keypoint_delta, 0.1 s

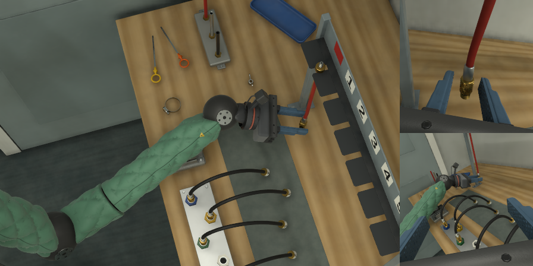R -19 1355 158, 32 22 92, 94 3 -34, 110. L 202 1541 615, 96 26 -3, -3 0 -100, 36. Camera 2430, -3 93 36, 100 3 0

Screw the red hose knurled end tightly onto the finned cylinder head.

R500500500500500500500500500 L501500500501500536499500464
